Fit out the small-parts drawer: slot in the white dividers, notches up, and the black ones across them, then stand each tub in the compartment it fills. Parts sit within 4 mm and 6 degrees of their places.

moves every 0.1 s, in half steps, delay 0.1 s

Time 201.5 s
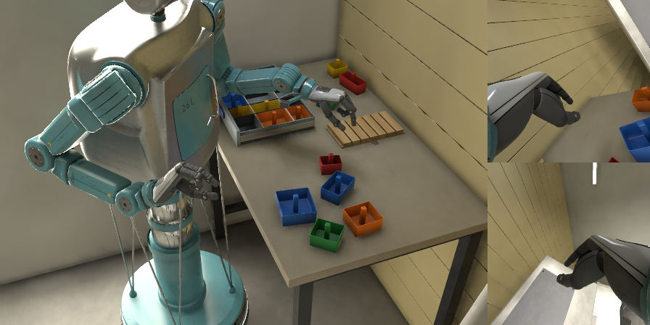C539 R475704482592511461510401495011t515528625i515565626m506543574e368714535 L567733580546582465424556532011t515471624i515435625m506456574e473733652

L534510532544490543500
L522506544544482542500
L501518543535472537500
L482538531523462532500
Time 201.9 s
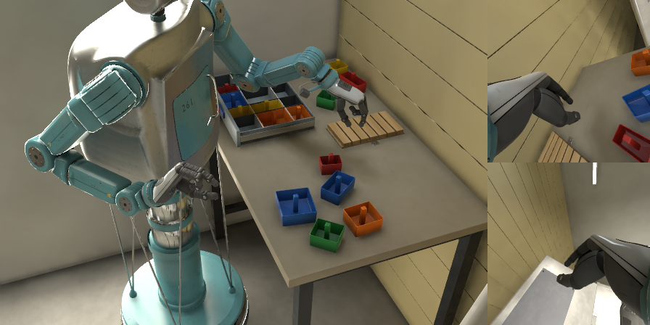C539 R475704482592511461510401495011t515528625i515565626m506543574e368714535 L573736588519598497408519535011t515471624i515435625m506456574e498728648

L464562502507460521500
L452574476494462511500
L445568465492464508500
L447552465493466508500
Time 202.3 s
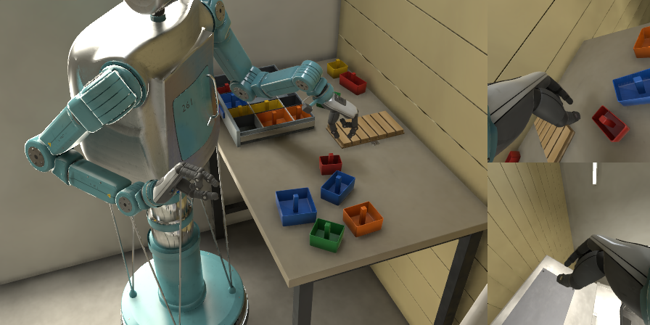C539 R475704482592511461510401495011t515528625i515565626m506543574e368714535 L564749587504600503400504508011t515471624i515435625m506456574e495731640

L461534474495476507500
L478520484497486505500
L490510494
hold
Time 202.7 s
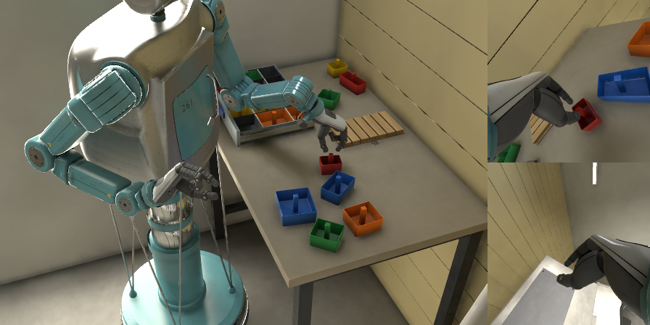C539 R475704482592511461510401495011t515528625i515565626m506543574e368714535 L556756583500600500400500492011t515471624i515435625m506456574e488735632

L500500500
hold
L500502500
L500510502
L500520502t500497500i500503500
L502526502500498500500t500495500i500505500
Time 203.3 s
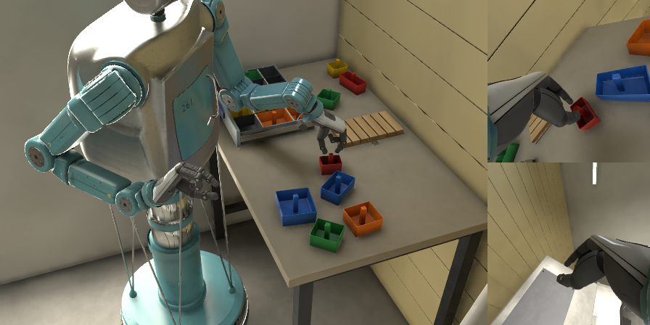C539 R475704482592511462510401495011t515528625i515565626m506543574e368714535 L556757583500600500400500492011t515471624i515435625m506456574e487735632

L502524500t500495500i500505500
L500518500t500495500i501506500e498500509
L500512500t500495500i501506500
L500508500t500499499i500502499
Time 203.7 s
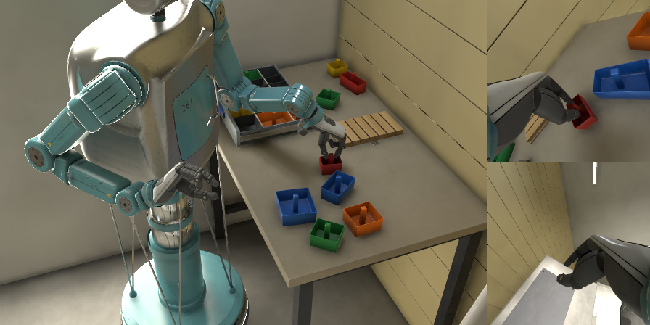C539 R475704482592511462510401495011t515528625i515565626m506543574e368714535 L557762583500600500400500491003t515466625i516441626m506456574e486736633

Lt501495498i501505498m500500499
Lt501491497i501508497m500500497
Lt501489497i501510497
L498498500t501490497m500500497
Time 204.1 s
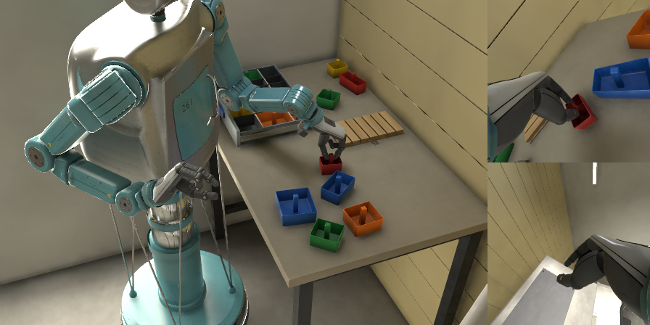C539 R475704482592511462510401495011t515528625i515565626m506543574e368714535 L557762583500600500400500491002t515465624i516442625m506456572e486736633

L500488500t501490497i502510497m500500497
L500472500m500500497
L500446502m500500497
L498424511
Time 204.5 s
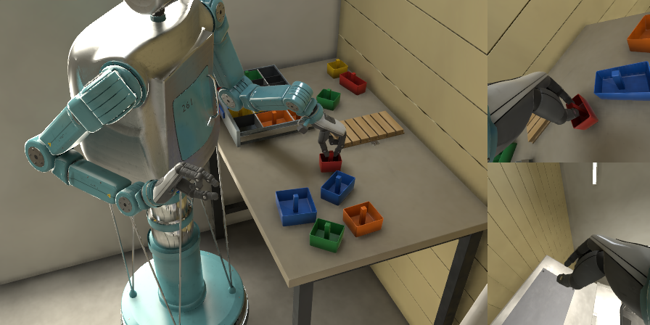C539 R475704482592511462510401495011t515528625i515565626m506543574e368714535 L556758583500600500400500491001t515465624i516442626m506456569e487736633

L491414533502498502500m500500497
L482420559505496503500
L477442581505496503500m500500497
L474464596505496505500
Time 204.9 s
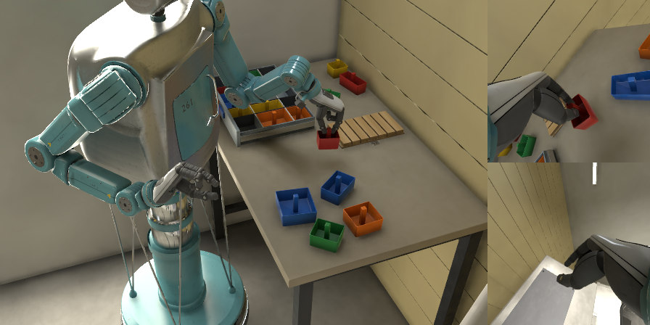C539 R475704482592511462510401495011t515528625i515565626m506543574e368714535 L554741592499600501401499490001t515465624i516442626m506456565e491734634

L480484605506494507500m500499498e481490570
L489496609506492507500
L497500609505492505500
L497500609507494505500
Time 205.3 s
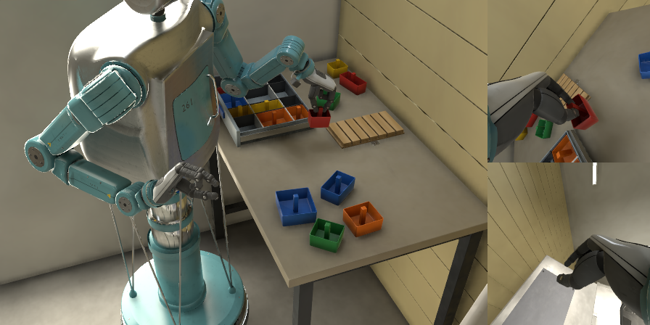C539 R475704482592511462510401495011t515528625i515565626m506543574e368714535 L550738614495600505401496485002t515465624i516442626m506455563e487732647

L493500610507494505500
L487500609505494505500
L479500607505494505500
L472500606505494505500
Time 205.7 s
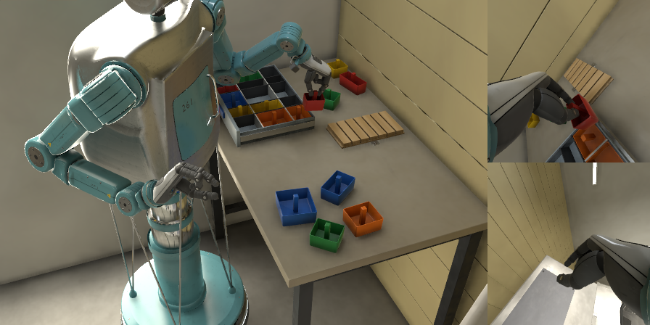C539 R475704482592511462510401495011t515528625i515565626m506543574e368714535 L548738638491599508402493481002t515465624i516442626m506455563e479729660

L467500603505494505500
L461500603505494505500
L452500599505494505500
L445500596505494505500
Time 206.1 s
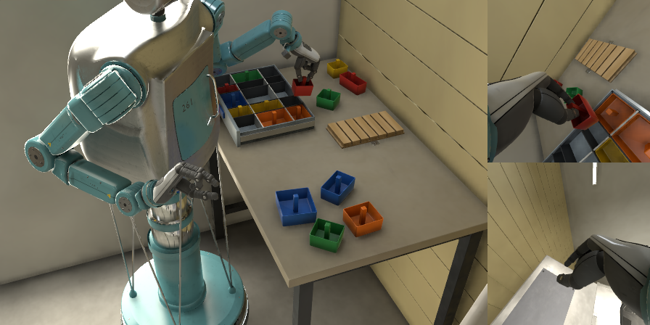C539 R475704482592511462510401495011t515528625i515565626m506543574e368714535 L541738660487599511403490477002t515465624i516442626m506455563e466725667

L443500593506494507500t502490497
L443502593506494507500
L452504597506494507500
L462510598506494507500
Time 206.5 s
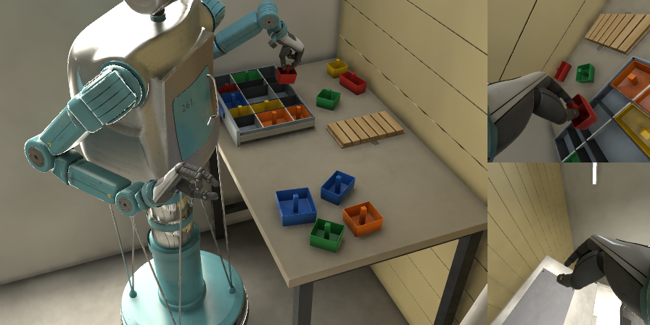C539 R475704482592511462510401495011t515528625i515565626m506543574e368714535 L529738680482598513405486472002t516465624i516442626m506455563e452721670

L473518592505494505500
L478524577505496503500
L486524548503496503500
L493520522502498502500
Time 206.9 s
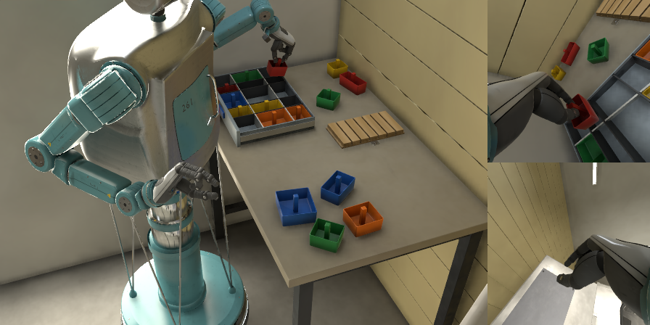C539 R475704482592511462510401495011t515528625i515565626m506543574e368714535 L523742698478596515406484469002t516465624i516442626m506455563e446718672

L499512506
hold
hold
hold
L500510500502498500500
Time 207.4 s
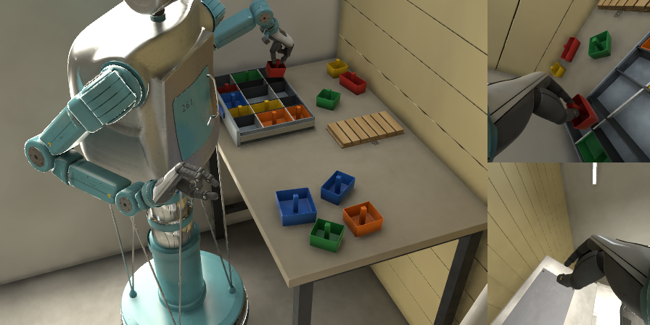C539 R475704482592511462510401495011t515528625i515565626m506543574e368714535 L522745700478596516407484468002t516465624i516442626m506455563e445718671

L498522500502496498500
L498526500
L500522498
L505514497
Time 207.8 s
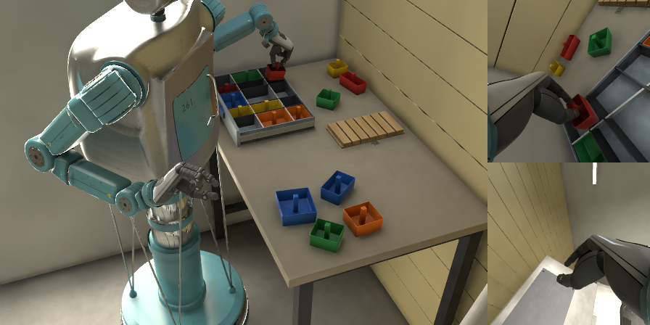C539 R475704482592511462510401495011t515528625i515565626m506543574e368714535 L522748700479596516407485466002t516465624i516442626m506455563e444719669

L509508496
L506504499497500497500
L497506503494500489500
L487514507487500480500
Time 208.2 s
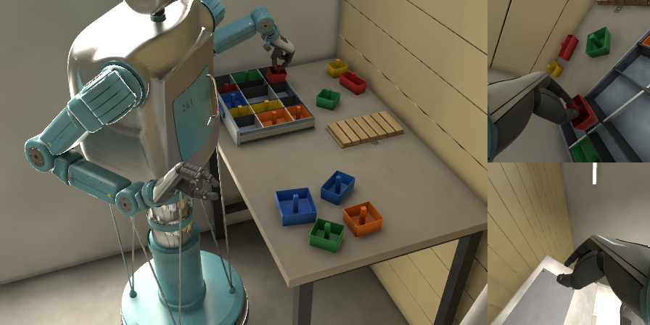C539 R475704482592511461510401495011t515528625i515565626m506543574e368714535 L524750699479597515407486466002t516465624i516442626m506455563e444720668

L480524513482500475500
L479536515482500475500
L482542512485500479500
L489536506491500488500
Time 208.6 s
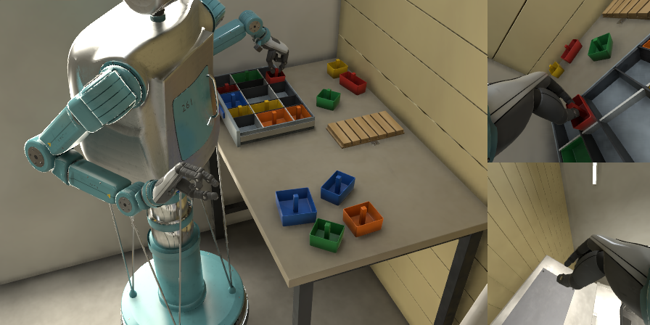C539 R475704482592511462510401495011t515528625i515565626m506543574e368714535 L521755701495600504406497467002t516465624i516442626m506455563e437722662

L497524503
L500514500
hold
hold
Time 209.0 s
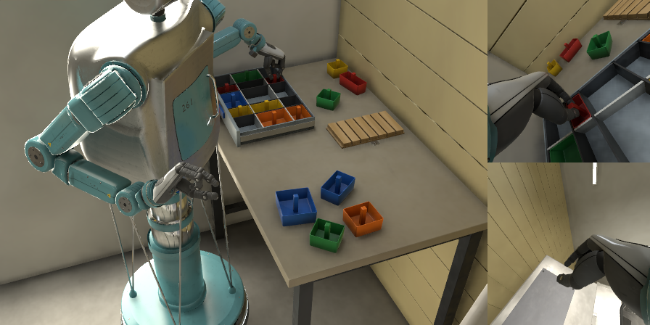C539 R475704482592511462510401495011t515528625i515565626m506543574e368714535 L520761702501600500405501467002t516465624i516442626m506455563e436723659

hold
L500500500t502492498i501507498
L500498500t501497499i500502499
Lt500501500i500499500
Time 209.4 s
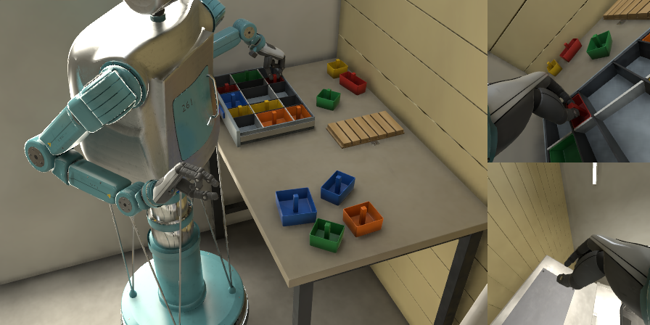C539 R475704482592511462510401495011t515528625i515565626m506543574e368714535 L520761702500600500405501467002t516465624i517442626m506455563e436723659

Lt500501500i500499500
Lt500502500i500499500
Lt500502500i500498500
Lt500505500i499494500m500500502
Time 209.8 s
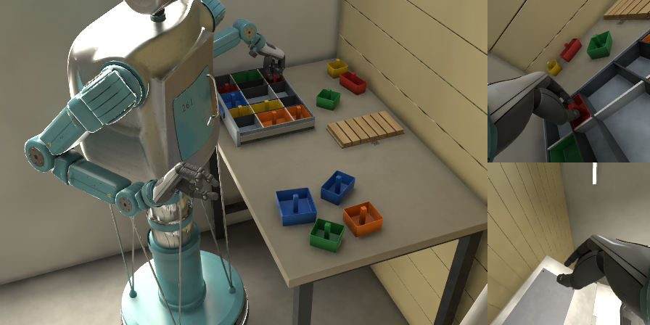C539 R475704482592511462510401495011t515528625i515565626m506543574e368714535 L520761702500600500405500467005t516468624i516440626m506455563e436723659

Li499495500m500499504
L500494500m500501505
L500484500m500502507
L501466494500504498500m500502505
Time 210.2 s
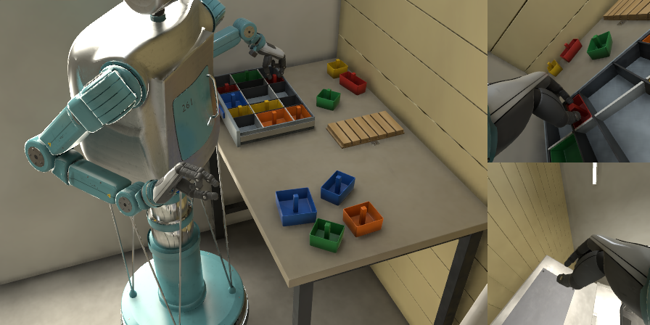C539 R475704482592511462510401495011t515528625i515565626m506543574e368714535 L520760702500600500405501467012t516472624i516435626m506455568e436723659

L501446477500512498500m500501504
L502440452500526500500m500500502
L502450424500544500500m500500502
L505466403500558500500
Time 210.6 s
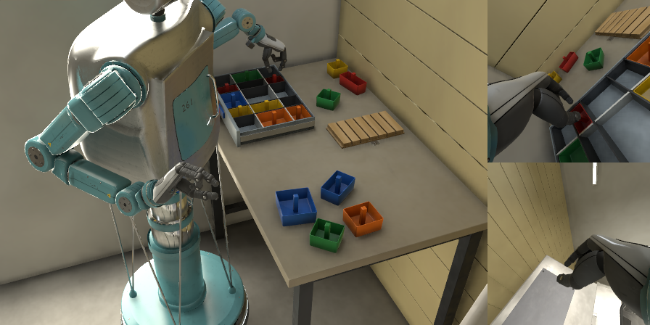C539 R475704482592511461510401495011t515528625i515565626m506543574e368714535 L520749695501600501402501481012t516472624i516435626m506457573e433720662

L507484392500564500500
L506496388498564500500e498492511
L506500388498564500500e507496513
L506500388498566500500e516496519
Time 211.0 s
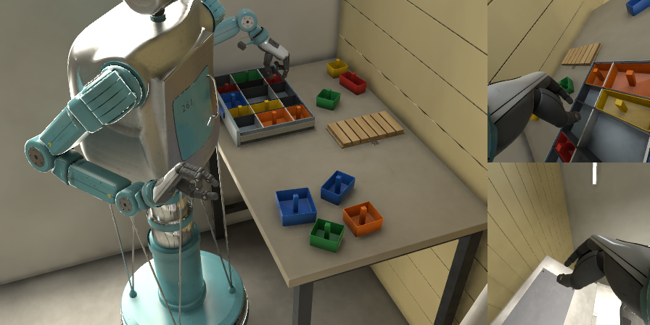C539 R475704482592511461510401495011t515528625i515565626m506543574e368714535 L521746672501600500403501526012t516472624i516435626m506457574e431716664

L506500388500566500500e526496523
L506502388500566500500e537500527
L506502388498566500500e552502532
L508500388498564500500e567504532
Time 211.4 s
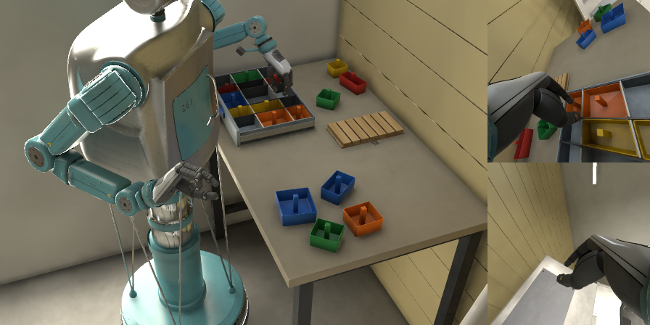C539 R475704482592511461510401495011t515528625i515565626m506543574e368714535 L522746648501600501427501568012t516472624i516435626m506457574e436716669

L508500390498564500500e581506531
L508500390498564500500e596506526
L507500390500564500500e609506519
L506498388500564500500e618508507
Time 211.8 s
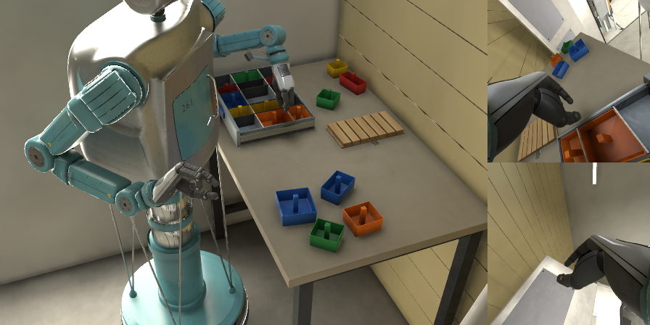C539 R475704482592511461510401495011t515528625i515565626m506543574e368714535 L523746625501600500466500594012t516472624i516435626m506457574e452717675

L504500389498564500500e629510490
L506500388498564500500e633514471
L507500390500564500500e631518445
L508498390500564500500e624520420
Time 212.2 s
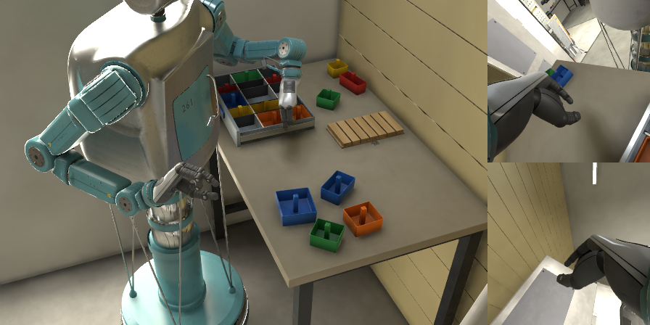C539 R475704482592511461510401495011t515528625i515565626m506543574e368714535 L524746601501600500513500599012t516472624i516435626m506457574e479719674

L508498388498566500500e611520398
L508498388498566500500e599514384
L506498388500564500500
L504500389500564500500e589482382
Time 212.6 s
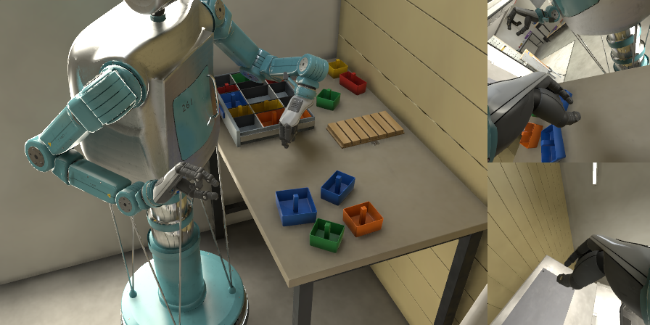C539 R475704482592511461510401495011t515528625i515565626m506543574e368714535 L525746577500600500558500582012t516472624i516435626m506457574e503723653

L504500389498564500500e588460388
L507502390498562500500e572454380
L507510390500562498500e556448371
L504522399500558498500e540446376
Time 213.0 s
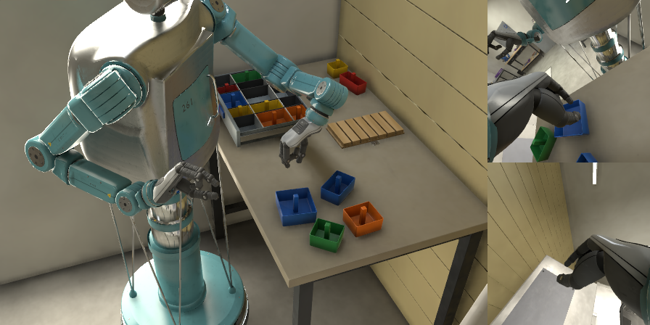C539 R475704482592511461510401495011t515528625i515565626m506543574e368714535 L526747554500600500589500546012t516472624i516435626m506457574e520716627

L504536417500548498500e524448394
L506540441498534500500e509460422
L504532471498516500500e503478458
L502522491500506498500e501492487
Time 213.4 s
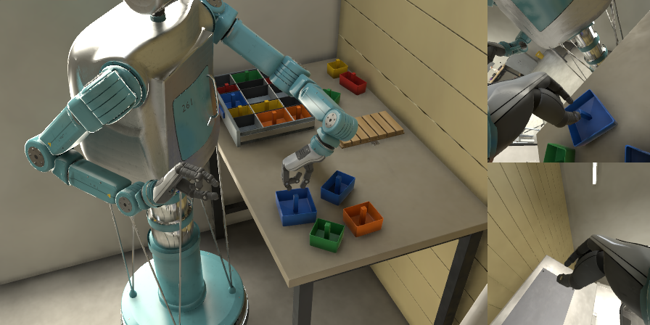C539 R475704482592511461510401495011t515528625i515565626m506543574e368714535 L527754538500600500599500516012t516472624i516435626m506457574e526705604

L502510500
hold
hold
L498512500498498500500
